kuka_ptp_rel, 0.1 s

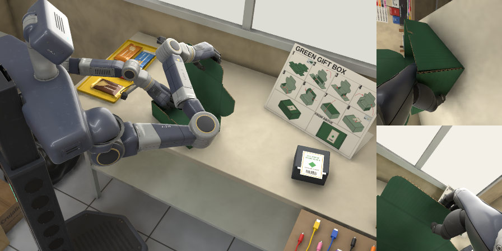R joints 14 85 -69 89 28 -84 61, 617 -10 284, 41 -1 -91, 91 5 41, 25, tips 15 26 124, 21 67 125, 4 65 125, -12 66 122, -27 70 109. L joints 57 56 -95 97 60 -43 -62, 533 126 20, 61 9 -79, -5 100 8, 4, tips 12 -34 124, 20 -53 123, 4 -52 125, -12 -52 121, -27 -53 109. Torso joints 516. Base. Camera -228 -1014 1263, 43 56 -71, 81 -59 2

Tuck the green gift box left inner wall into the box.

R: PTP_REL {A1 1.22, A2 -0.47, A3 -2.38, A4 2.88, A5 -3.96, A6 0.83, A7 3.34}
R: GRIP(17.6)
R: SET_thumb({thumb_x 0.0, thumb_y 1.0, thumb_z 0.0})
R: SET_index({index_x 0.0, index_y -1.4, index_z 0.0})
R: SET_middle({middle_x 0.0, middle_y -1.7, middle_z 0.0})
R: SET_ring({ring_x 0.0, ring_y -1.7, ring_z 0.0})
R: SET_little({little_x 0.0, little_y -1.4, little_z 0.0})
L: PTP_REL {A1 -0.06, A2 0.15, A3 0.17, A4 0.14, A5 0.08, A6 -0.20, A7 0.12}
L: GRIP(0.0)
SET_torso({t1 -1.6})
